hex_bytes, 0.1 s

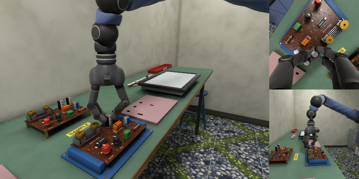R -91 247 479, -2 100 -1, -99 -2 -11, 11, tips 0 -18 175, 15 17 177, -15 15 177. Camera 311, 0 31 95, 100 1 0

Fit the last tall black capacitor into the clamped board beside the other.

8017FB7FC800800800E988007BB81580084080E80084080F
